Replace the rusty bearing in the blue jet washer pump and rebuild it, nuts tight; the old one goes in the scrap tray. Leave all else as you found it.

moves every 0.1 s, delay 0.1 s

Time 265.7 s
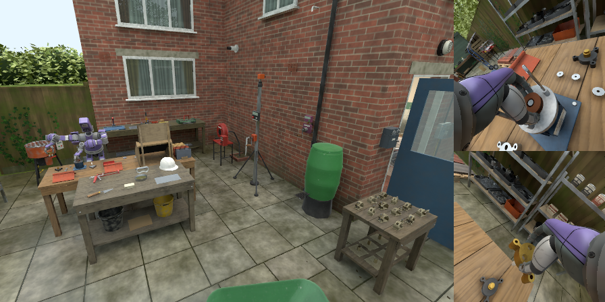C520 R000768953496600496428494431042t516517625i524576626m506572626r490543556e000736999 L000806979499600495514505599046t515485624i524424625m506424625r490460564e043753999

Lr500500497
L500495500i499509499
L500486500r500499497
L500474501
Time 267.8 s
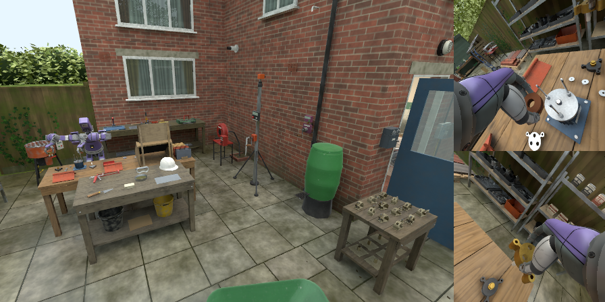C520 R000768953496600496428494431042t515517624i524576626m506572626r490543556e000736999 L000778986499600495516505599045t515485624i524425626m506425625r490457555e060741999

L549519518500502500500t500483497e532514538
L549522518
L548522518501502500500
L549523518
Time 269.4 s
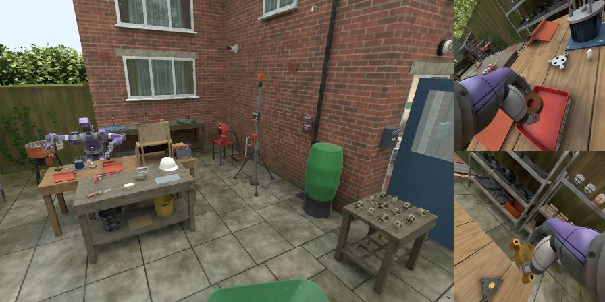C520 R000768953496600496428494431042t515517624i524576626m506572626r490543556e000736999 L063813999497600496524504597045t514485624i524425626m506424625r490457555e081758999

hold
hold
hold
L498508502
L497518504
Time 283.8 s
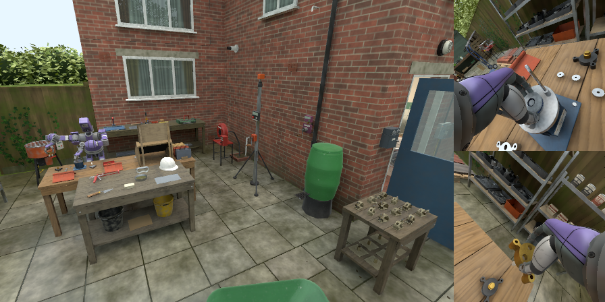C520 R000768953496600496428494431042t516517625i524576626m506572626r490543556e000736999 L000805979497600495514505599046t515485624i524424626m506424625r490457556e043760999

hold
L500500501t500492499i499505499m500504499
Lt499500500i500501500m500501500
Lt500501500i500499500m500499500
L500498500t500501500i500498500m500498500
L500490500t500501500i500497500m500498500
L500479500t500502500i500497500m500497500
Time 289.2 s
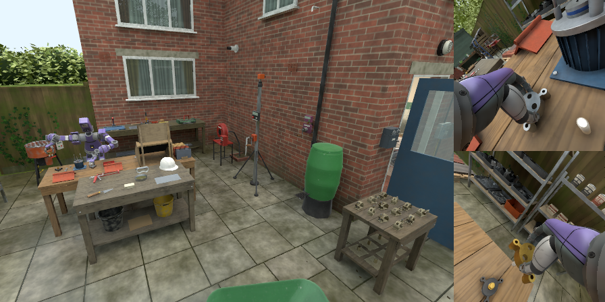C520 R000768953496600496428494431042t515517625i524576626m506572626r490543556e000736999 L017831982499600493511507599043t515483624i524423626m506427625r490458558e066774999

L499494500
L498485500t501477495r500499499
L493473500
L483463499500501500500
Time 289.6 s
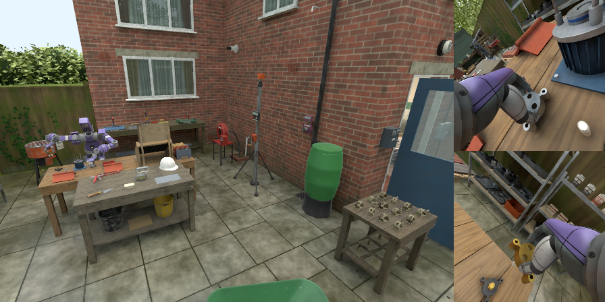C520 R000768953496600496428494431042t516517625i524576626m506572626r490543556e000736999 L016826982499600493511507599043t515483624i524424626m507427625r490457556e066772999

L475458498
L472457498e491479481
L471456498500502500500e489477480
L471457498e487477480
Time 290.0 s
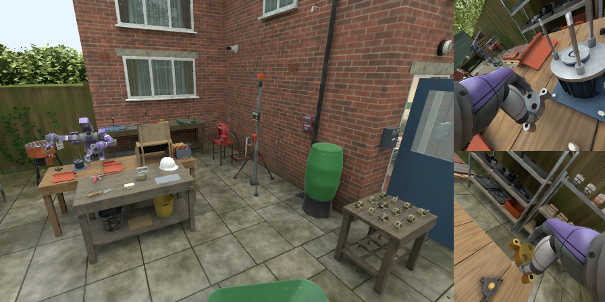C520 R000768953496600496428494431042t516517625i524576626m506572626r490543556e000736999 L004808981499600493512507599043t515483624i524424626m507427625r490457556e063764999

L471457498e486476480
L472458498500501500500
L471457498500502500500
L471455498
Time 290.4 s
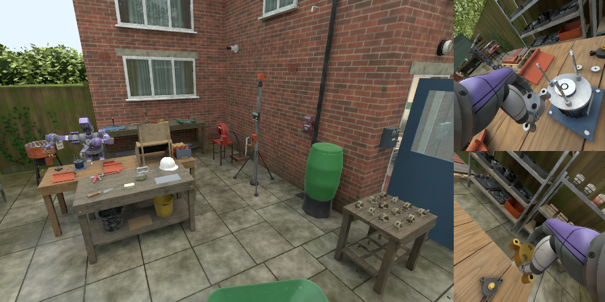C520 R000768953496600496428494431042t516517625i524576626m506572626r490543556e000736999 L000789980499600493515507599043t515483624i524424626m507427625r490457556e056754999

L471459498500501500500
Rt500524495 L468461497500502500500
L468472497
L469488498e477488486
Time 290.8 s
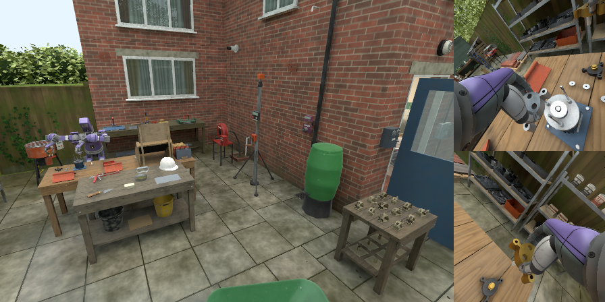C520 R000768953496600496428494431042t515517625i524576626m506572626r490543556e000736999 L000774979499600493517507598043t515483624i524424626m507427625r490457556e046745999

L477503499e483496490
L488510499e492503495
L496510500
L499505501
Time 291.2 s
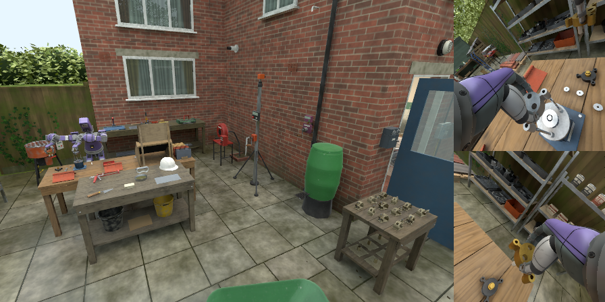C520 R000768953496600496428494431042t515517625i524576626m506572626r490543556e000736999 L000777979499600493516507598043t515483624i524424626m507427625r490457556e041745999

hold
L500499501500501500500
hold
L501499500
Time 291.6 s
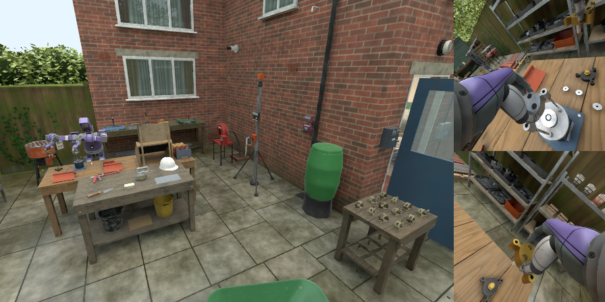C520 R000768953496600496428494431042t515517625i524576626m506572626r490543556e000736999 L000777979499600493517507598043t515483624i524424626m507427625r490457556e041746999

hold
hold
hold
L500500500500499499500
L500501500500498499500
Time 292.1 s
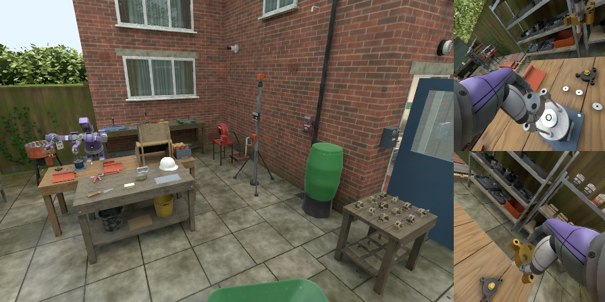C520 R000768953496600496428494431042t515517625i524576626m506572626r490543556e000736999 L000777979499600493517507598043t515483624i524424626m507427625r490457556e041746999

L500505500
L501509501i500512498m499511496
L501512501
L500511501
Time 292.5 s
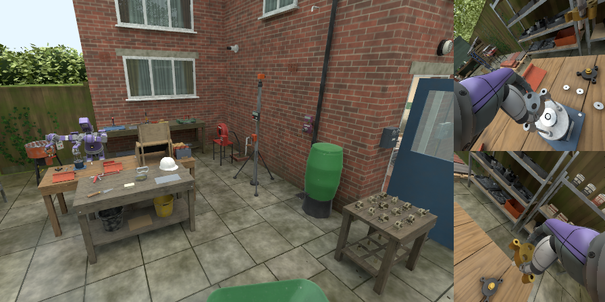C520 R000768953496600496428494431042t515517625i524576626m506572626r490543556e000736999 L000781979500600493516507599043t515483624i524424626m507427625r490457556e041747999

L500506500
L500502501
hold
L500502500
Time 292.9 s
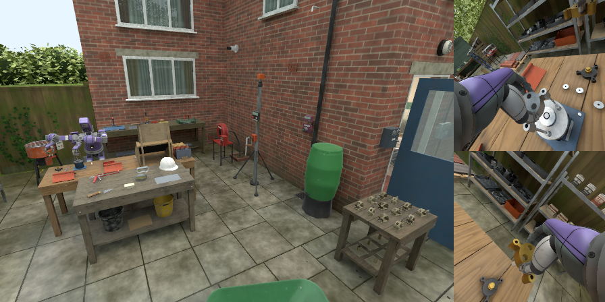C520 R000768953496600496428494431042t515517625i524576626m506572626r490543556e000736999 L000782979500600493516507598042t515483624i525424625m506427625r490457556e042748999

L500501500
L500498500
L501495500
L500495501
L500498501
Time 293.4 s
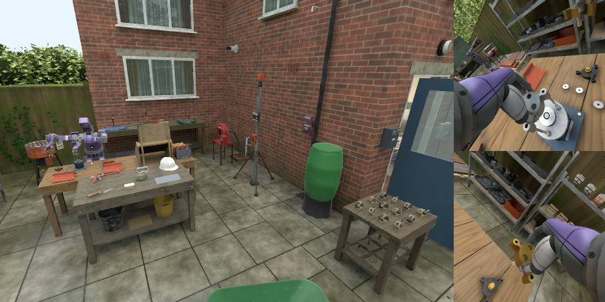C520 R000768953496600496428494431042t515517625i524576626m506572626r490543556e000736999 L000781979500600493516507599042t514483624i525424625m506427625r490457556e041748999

L500502501500501500500t503476495
L500505501
L500504501
hold
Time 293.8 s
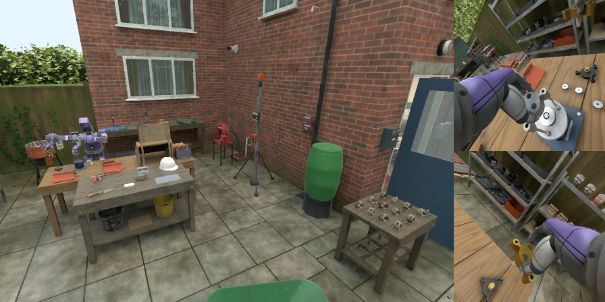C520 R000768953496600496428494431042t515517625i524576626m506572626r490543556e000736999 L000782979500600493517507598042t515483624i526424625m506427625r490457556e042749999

hold
hold
L500506500
L500513500
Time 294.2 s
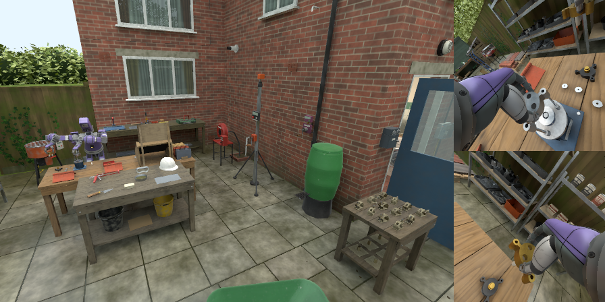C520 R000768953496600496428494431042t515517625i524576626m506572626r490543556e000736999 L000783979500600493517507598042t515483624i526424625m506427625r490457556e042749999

L501517500e502507501
L501517500e502506501
L500518501
L500518501
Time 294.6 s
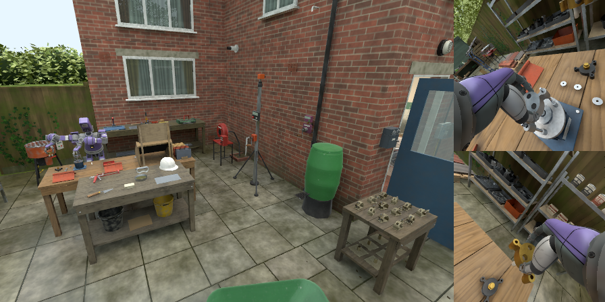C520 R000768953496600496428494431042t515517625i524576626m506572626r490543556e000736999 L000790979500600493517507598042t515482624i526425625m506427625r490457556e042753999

L501516500
L501513500
L500510501
L500509501
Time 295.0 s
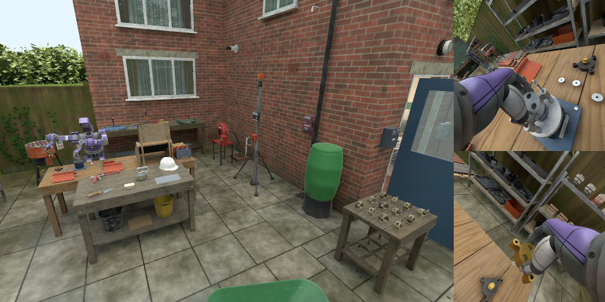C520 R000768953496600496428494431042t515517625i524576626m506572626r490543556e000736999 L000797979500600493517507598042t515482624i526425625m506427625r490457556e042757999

L501506500500499500500
hold
hold
hold
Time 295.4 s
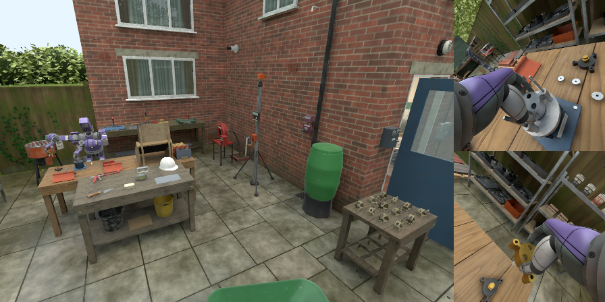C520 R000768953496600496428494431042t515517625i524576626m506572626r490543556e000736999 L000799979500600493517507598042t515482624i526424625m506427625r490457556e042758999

hold
Lt502488498i498506499m500506499
Lt499500500i500500501m500501500
Lt500501500i500499500m500499500
L501498500t500501500i500499500m500498500
L500490501t500502500i500498500m500498500
L500478501t500502500i500497500m500498500
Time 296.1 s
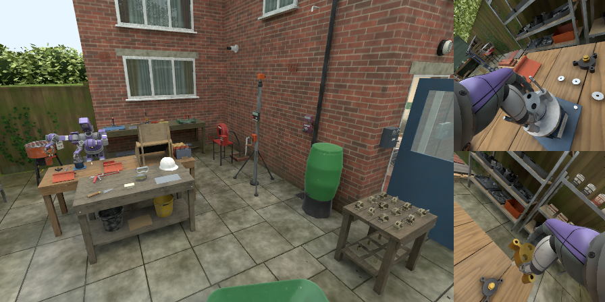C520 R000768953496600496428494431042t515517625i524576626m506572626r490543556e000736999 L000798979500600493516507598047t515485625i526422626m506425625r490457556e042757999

L500463501t500507500i499492500m500491500r500501504e499477499
L499455500t500510500i498490500m500488500r500501505e498473499
L499461500r500501505e495477498
L500473500t500504500m500495500r500501505
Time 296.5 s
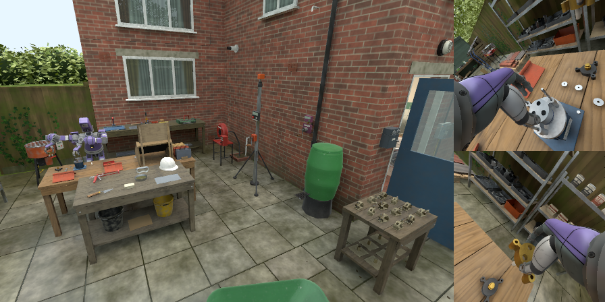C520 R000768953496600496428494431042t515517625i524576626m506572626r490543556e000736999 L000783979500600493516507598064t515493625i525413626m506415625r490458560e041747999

L501485501r500501505
L500495501r500501504
hold
hold
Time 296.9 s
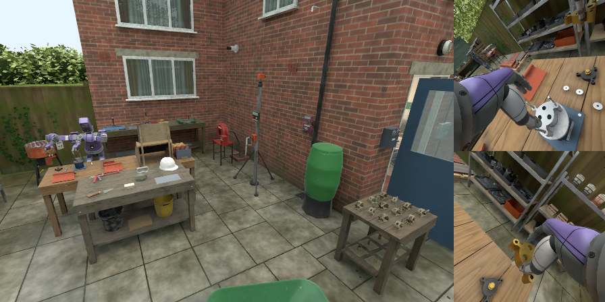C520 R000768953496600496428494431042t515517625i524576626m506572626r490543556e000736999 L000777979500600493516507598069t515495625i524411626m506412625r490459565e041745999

hold
hold
hold
L501501500
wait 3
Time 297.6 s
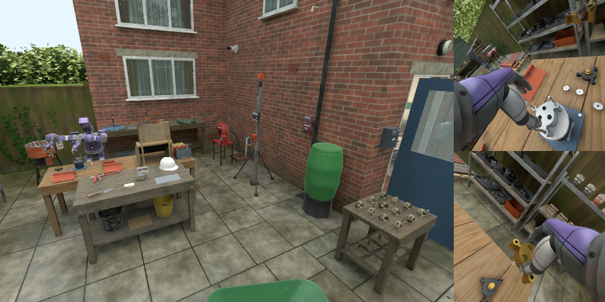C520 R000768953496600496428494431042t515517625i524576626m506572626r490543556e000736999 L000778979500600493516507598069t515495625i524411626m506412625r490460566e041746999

Li499499500
Lt500504500i497495500m499512496
Lt500510500i494489500m498534480
Lt500514499i493486498m499540462
Lt500513498i494489497m501529459
Li497495498
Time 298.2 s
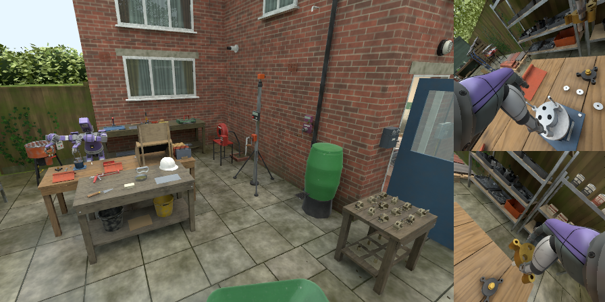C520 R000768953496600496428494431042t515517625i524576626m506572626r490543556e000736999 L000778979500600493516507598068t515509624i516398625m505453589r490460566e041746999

Lm501503490
Lm500501494
Lm500500495
hold
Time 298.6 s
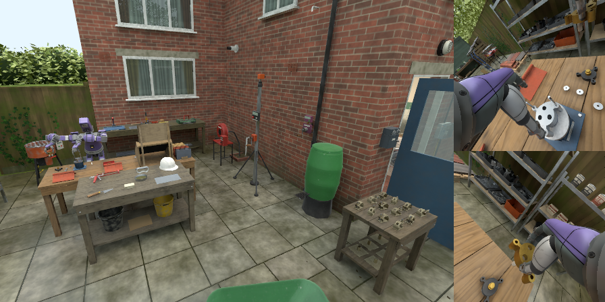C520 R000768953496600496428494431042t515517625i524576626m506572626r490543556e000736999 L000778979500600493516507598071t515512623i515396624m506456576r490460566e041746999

hold
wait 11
L507500506500497499500t501492502i500502501
L515501513500494499500t500487502i499508501
L524505520501491499500t500484501i499512501
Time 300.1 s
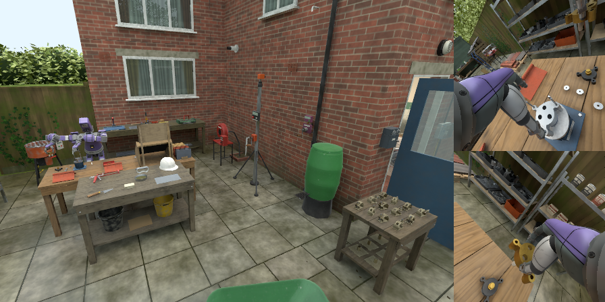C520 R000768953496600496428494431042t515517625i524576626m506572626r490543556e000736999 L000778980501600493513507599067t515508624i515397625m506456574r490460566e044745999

L530512525502488498500t500488500i500513500
L531520525502486498500t500490500i500511500e520505514
L530527524502485498500t500489500i500511500e517507513
L527533521503485498500t500486500i500512500e514511511
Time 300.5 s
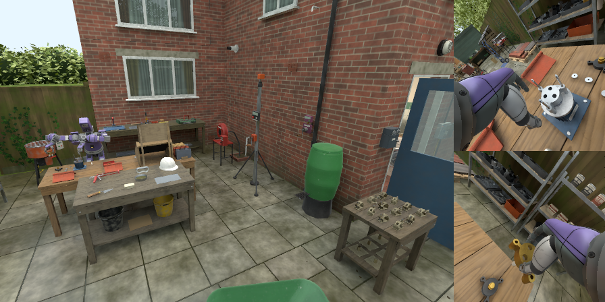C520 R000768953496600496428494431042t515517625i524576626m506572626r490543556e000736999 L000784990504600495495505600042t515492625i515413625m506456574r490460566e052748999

L524538520503486498500i500511500
L522540518503487498500t500491500i500512500
L521539517502487498500t500492500i500505500
L519536515502488498500t500498500i500506500
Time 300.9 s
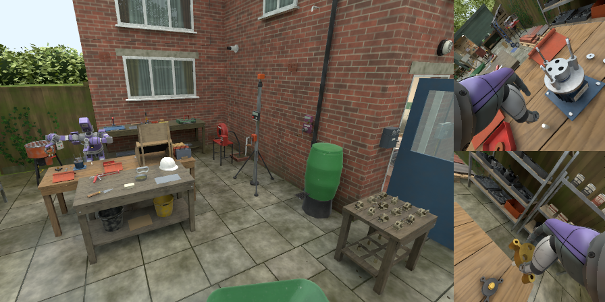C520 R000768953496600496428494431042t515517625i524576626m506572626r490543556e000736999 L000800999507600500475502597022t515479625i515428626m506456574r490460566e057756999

L516532513502490499500t500497500i500504500
L510524508501494499500t500498499i500505499e503510504
L505518505501497499500t501489498i501511498m500500498r500500499
L502509502t500498500i500503500m500500501r500500501
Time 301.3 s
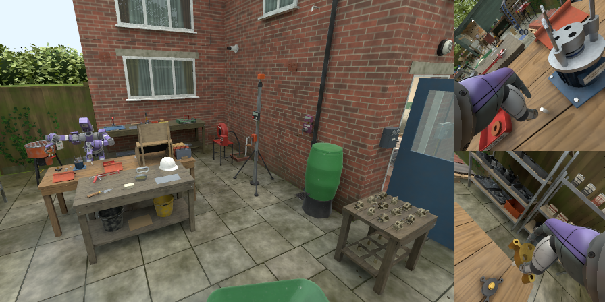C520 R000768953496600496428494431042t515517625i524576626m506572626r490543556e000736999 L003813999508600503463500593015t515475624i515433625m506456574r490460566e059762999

Lt501493498i501507498m500500499r500500499
Lt499504501i499495501m500500501r500500501
hold
Lt499505501
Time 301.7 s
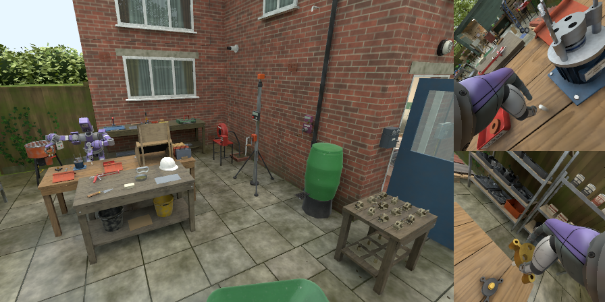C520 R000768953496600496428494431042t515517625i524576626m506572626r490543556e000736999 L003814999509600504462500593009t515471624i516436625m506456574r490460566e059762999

hold
hold
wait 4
L499507500
L499514500
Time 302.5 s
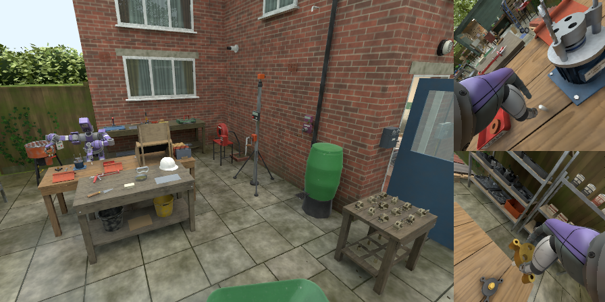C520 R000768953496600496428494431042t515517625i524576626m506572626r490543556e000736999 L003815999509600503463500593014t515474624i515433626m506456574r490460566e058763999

L499519500
L500521500
L500519501
L500514501t500498500i500503500
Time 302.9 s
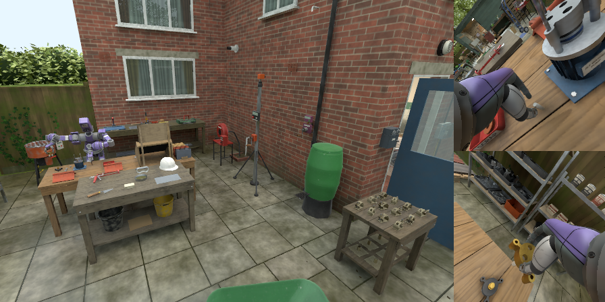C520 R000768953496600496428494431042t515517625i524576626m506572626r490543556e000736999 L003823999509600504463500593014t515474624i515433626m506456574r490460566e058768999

L500507500t500495500i500505500
L500502500499499500500i500506500
Lt500496500i500506500
Lt500497500i501506500
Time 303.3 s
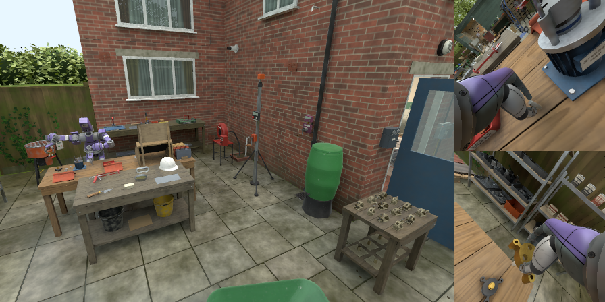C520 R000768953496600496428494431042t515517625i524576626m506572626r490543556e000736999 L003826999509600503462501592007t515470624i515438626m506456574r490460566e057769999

Lt500497500i501506500
Lt500496500i501506500
Lt500498500i500504500
Lt501497499i501505498r500500499
